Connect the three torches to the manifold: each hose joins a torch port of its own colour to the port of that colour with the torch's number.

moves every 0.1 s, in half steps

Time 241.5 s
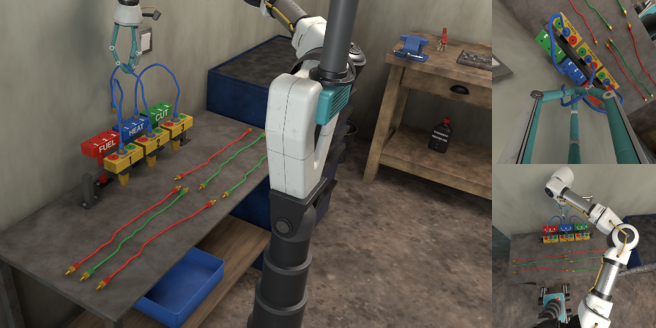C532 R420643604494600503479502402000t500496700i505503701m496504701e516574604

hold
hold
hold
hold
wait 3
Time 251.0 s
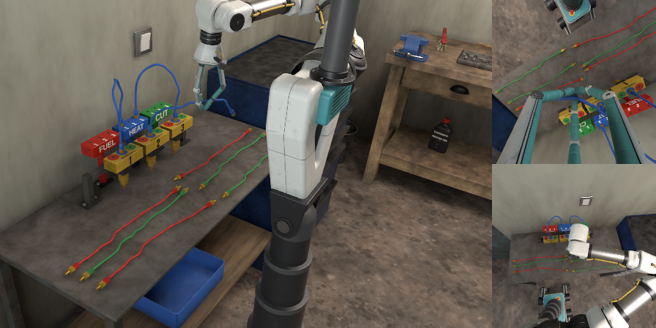C532 R481660582495600504400495504000t500496700i505503701m496504701e567580617

R528540531496568499500
R522536534496566499500
R518534535496564499500
R516530531496556499500
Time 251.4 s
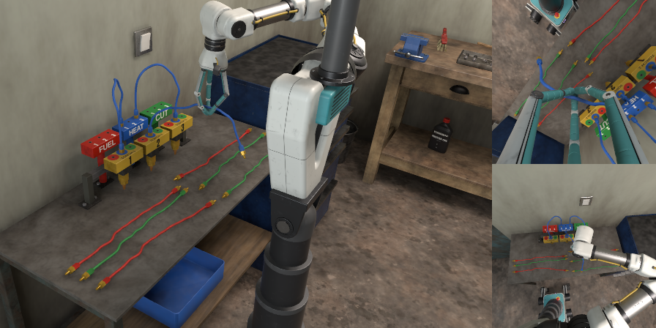C532 R484667588496600502408496539000t500496700i505503701m496504701e572584617

R511520520498538499500
hold
R502500501
hold
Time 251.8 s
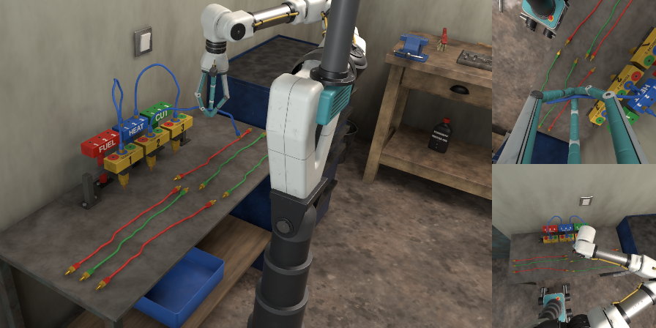C532 R485669590497600502413497550000t500496700i505503701m496504701e573586617

hold
hold
hold
hold
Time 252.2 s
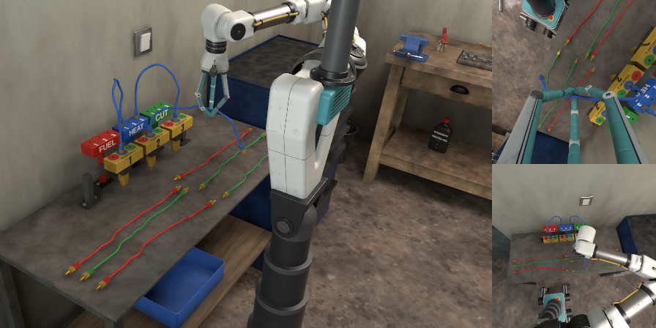C532 R485669590497600502413497550000t500496700i505503701m496504701e573586617

hold
hold
hold
hold
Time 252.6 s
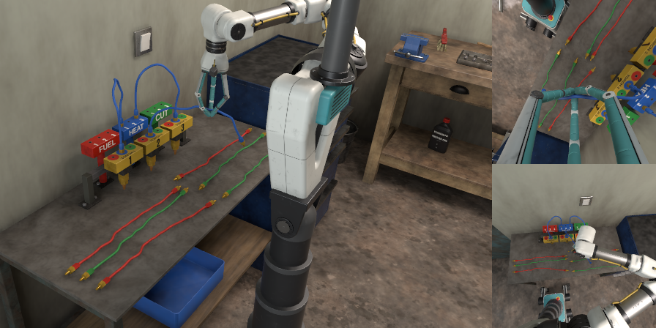C532 R485669590497600502413497550000t500496700i505503701m496504701e573586617

hold
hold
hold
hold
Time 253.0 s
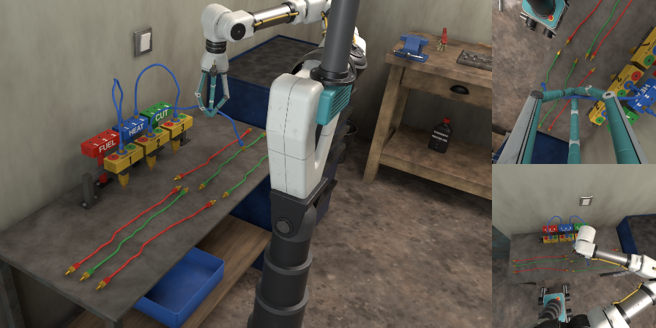C532 R485669590497600502413497550000t500496700i505503701m496504701e573586617

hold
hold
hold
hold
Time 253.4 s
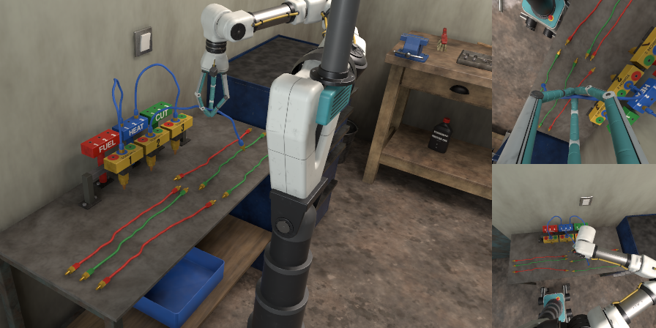C532 R485669590497600502413497550000t500496700i505503701m496504701e573586617

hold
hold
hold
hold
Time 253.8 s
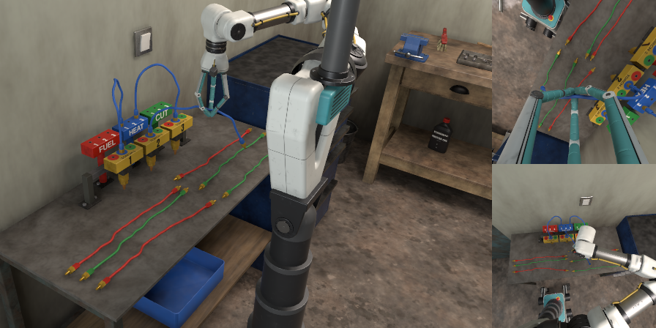C532 R485669590497600502413497550000t500496700i505503701m496504701e573586617

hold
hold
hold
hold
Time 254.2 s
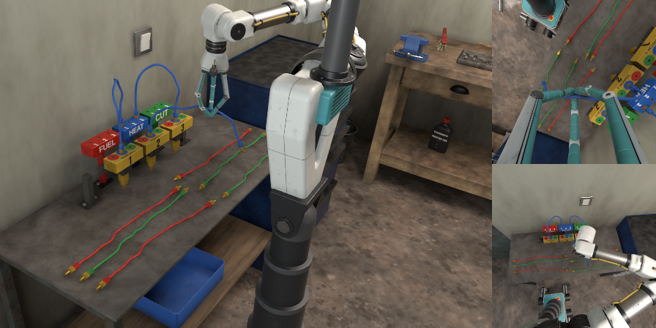C532 R485669590497600502413497550000t500496700i505503701m496504701e573586617

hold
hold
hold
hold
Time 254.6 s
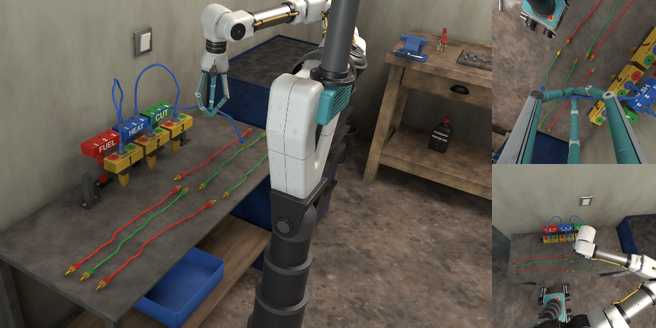C532 R485669590497600502413497550000t500496700i505503701m496504701e573586617

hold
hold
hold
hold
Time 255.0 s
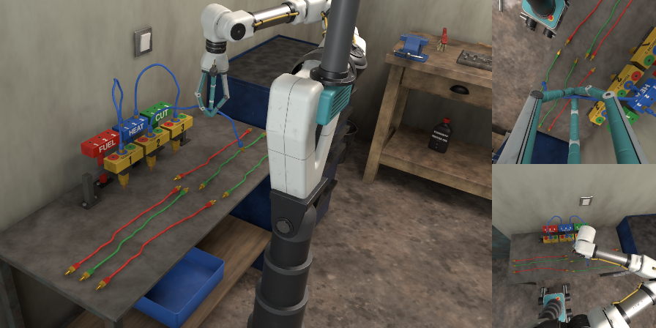C532 R485669590497600502413497550000t500496700i505503701m496504701e573586617

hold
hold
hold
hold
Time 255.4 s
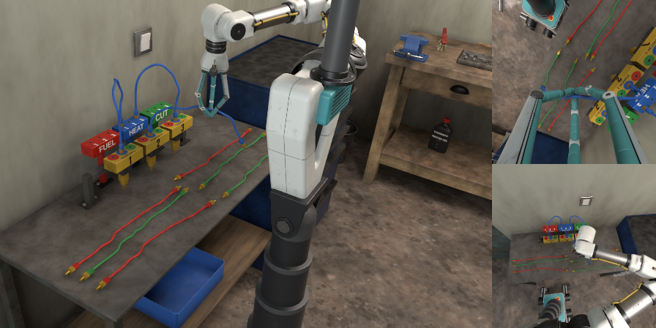C532 R485669590497600502413497550000t500496700i505503701m496504701e573586617

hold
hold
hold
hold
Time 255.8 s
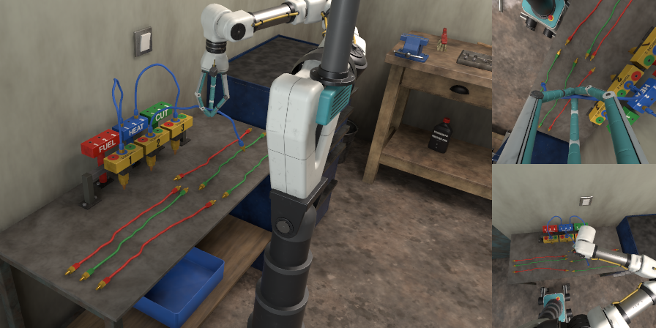C532 R485669590497600502413497550000t500496700i505503701m496504701e573586617

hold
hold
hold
R501508504
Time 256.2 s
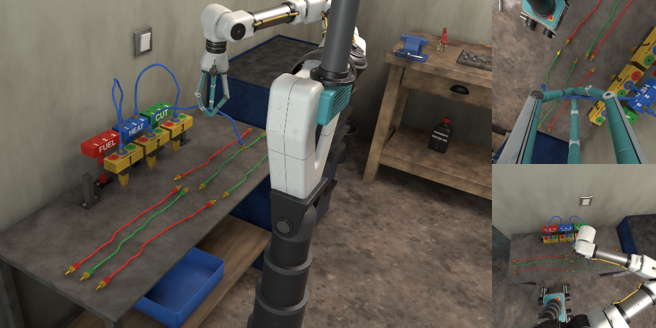C532 R485669590497600502413497550000t500496700i505503701m496504701e573586617

R502518510500500498500
R502528516
R502534518497498497500
R501536520
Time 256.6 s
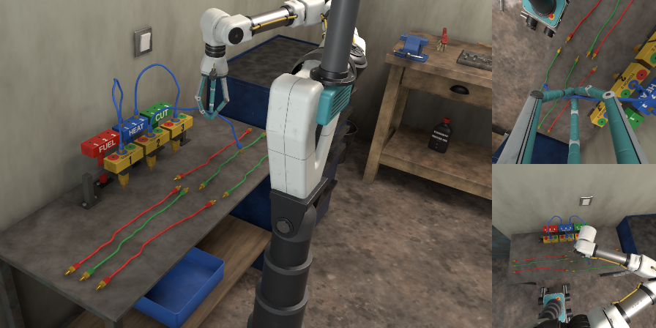C532 R486674593499600501413498550000t500496700i505503701m496504701e573587618

R501536520
R500538518500498498500
R502538516
R501538514500496498500
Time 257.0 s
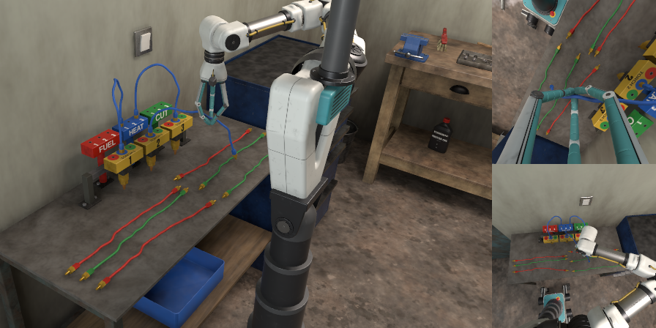C532 R486679596500600500413500549000t500496700i505503701m496504701e573589618

R499540513e496508501
R498540511500496500500
R498540509
R497538507500496500500
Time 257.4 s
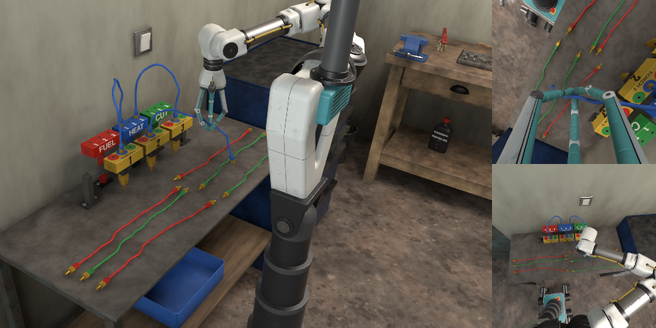C532 R485687598500600500412500547000t500496700i505503701m496504701e572591618

R499534506
R499522504
hold
R501502498
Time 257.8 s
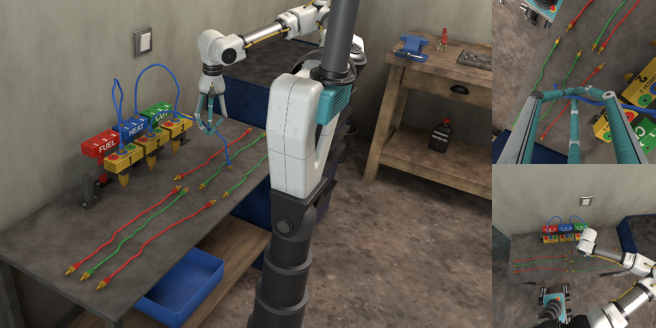C532 R485690599501600500411501546000t500496700i505503701m496504701e570592618

hold
hold
hold
hold
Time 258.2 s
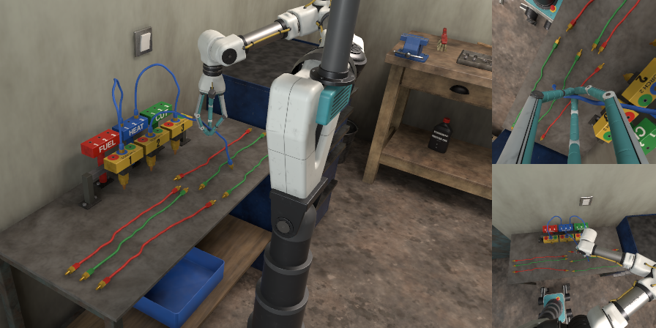C532 R485691599500600500411500546000t500496700i505503701m496504701e571592618

hold
hold
hold
hold
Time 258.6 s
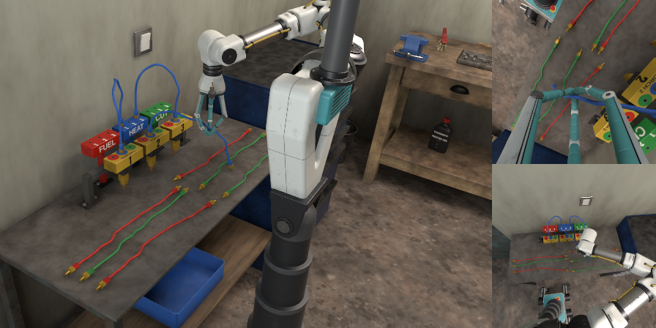C532 R485691599500600500411500546000t500496700i505503701m496504701e571592618

hold
hold
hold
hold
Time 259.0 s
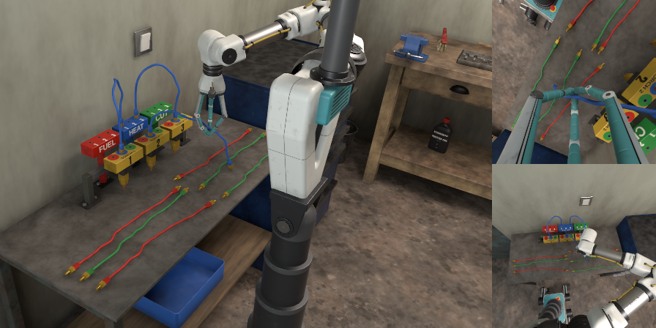C532 R485691599500600500411500546000t500496700i505503701m496504701e571592618

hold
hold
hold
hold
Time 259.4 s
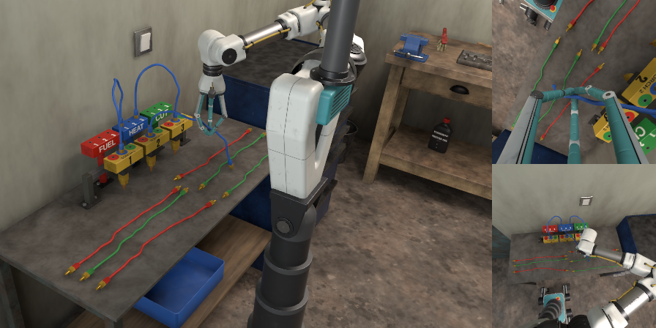C532 R485691599500600500411500546000t500496700i505503701m496504701e571592618

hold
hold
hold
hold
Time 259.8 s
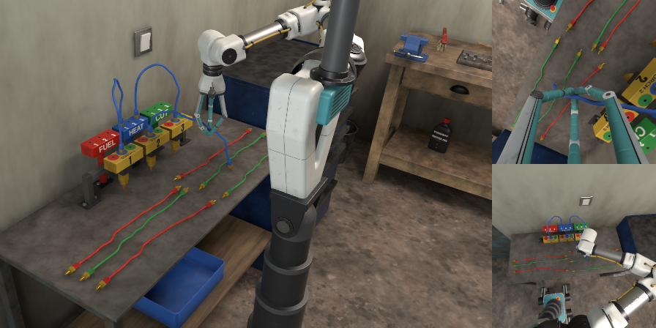C532 R485691599500600500411500546000t500496700i505503701m496504701e571592618

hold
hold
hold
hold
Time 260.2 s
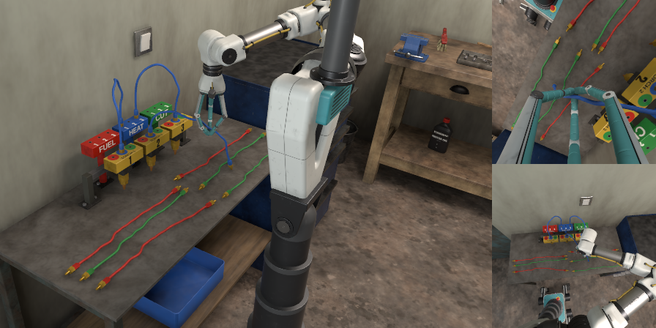C532 R485691599500600500411500546000t500496700i505503701m496504701e571592618

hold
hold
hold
R501508498
R501514498
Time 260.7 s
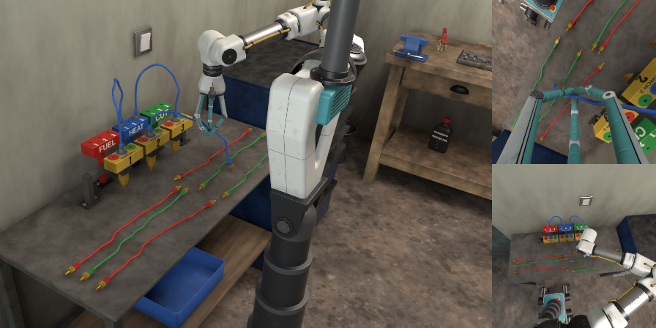C532 R485691599500600500411500546000t500496700i505503701m496504701e571592618

R501516498
hold
hold
hold
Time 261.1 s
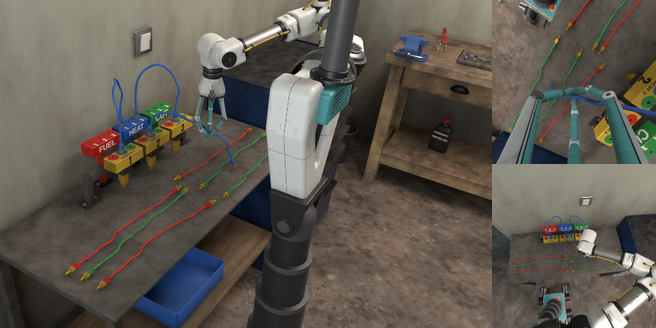C532 R485693599500600500411500546000t500496700i505503701m496504701e570593618

hold
hold
R501500496t500505497i492495495m508494495
R501498496t500487499i508505498m491504498
